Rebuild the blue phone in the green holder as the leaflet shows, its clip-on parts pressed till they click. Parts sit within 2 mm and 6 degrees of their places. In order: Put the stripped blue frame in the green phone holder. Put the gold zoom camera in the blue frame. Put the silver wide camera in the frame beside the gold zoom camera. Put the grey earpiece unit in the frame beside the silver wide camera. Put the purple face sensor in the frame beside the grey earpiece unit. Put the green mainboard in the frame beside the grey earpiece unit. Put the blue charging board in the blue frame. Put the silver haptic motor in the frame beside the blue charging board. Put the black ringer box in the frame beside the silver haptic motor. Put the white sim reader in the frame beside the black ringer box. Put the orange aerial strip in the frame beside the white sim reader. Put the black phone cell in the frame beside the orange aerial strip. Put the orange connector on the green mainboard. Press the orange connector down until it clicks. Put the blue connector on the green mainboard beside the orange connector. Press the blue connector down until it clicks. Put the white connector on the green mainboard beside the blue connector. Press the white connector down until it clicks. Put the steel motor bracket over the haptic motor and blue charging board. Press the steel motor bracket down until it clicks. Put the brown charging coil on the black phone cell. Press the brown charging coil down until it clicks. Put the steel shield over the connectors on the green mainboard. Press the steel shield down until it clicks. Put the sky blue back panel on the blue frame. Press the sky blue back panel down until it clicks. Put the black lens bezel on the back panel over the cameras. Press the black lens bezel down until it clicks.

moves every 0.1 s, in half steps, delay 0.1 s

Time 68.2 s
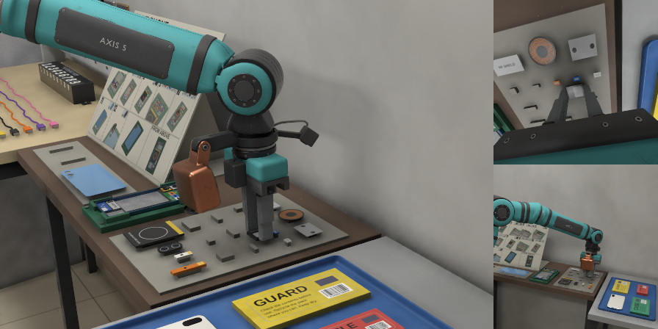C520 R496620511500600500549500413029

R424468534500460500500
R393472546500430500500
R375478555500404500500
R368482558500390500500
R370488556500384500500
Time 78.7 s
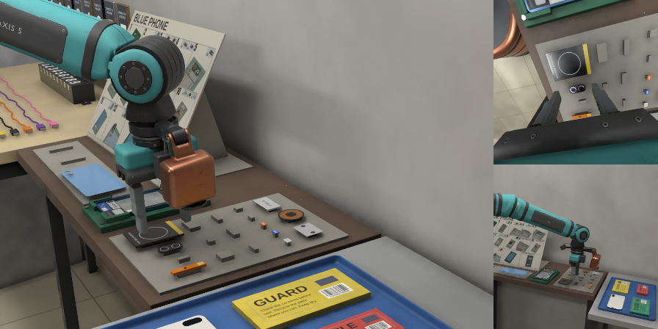C520 R463613503500600501588500548058

R537524418
R525524445
R512518471
hold
hold
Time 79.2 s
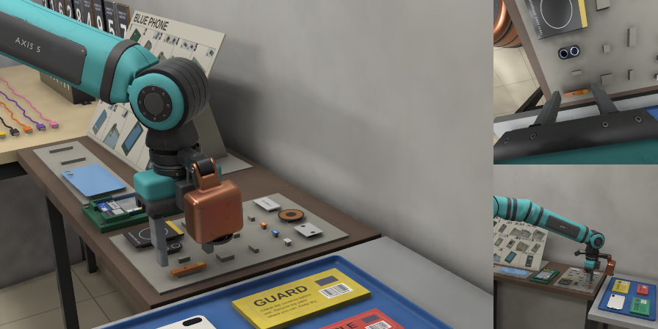C520 R470618488500600500588500548058

hold
hold
R498502500
R496506500
R496510500
R496508500
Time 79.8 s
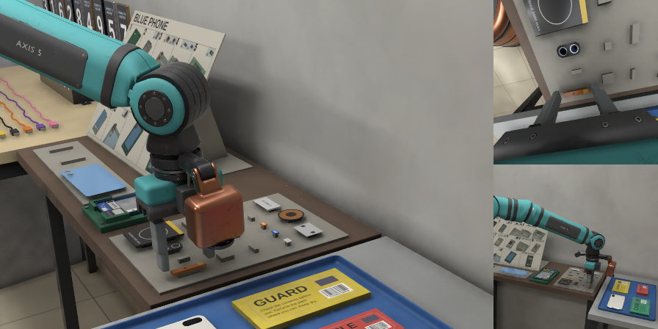C520 R470619487500600500588500548058

R498506500
hold
hold
R498498500500500500490
hold
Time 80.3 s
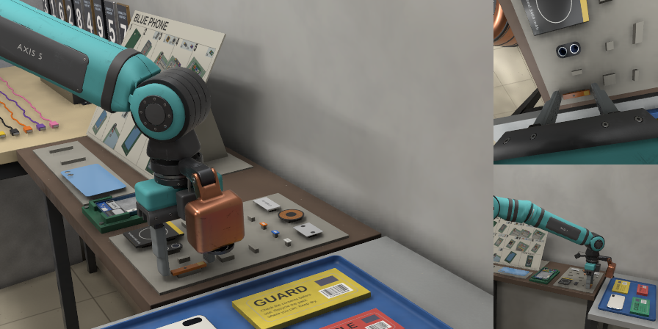C520 R470621487500600500588500548058

hold
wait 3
R498490500
R496482504
R493472518
R486470537
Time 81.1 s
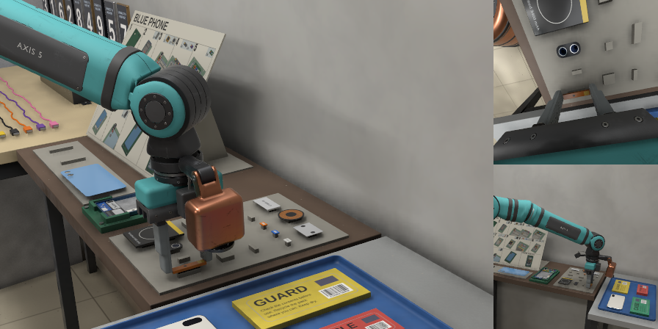C520 R470619487500600500588500548050

R478470569
R468474596
R463478616
R461484626
R460488628
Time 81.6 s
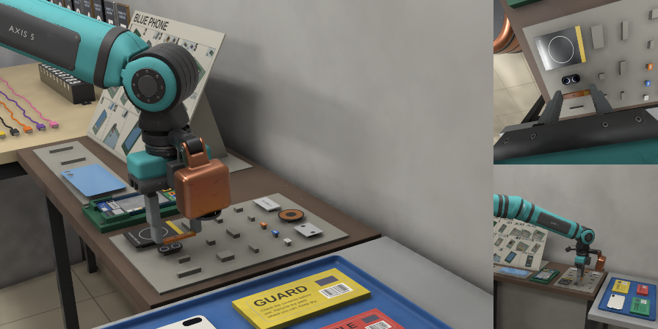C520 R466615503500600500588500548050

R460492628
R460496628
R460500628
R461504624
R463508614
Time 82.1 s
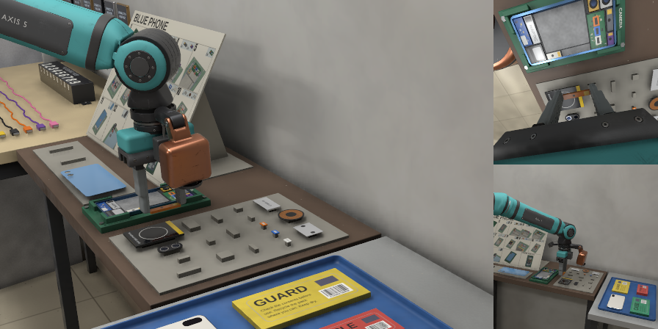C520 R458614529500600499588500548050

R471514590
R478516567
R486518539
R493514520
R496510506
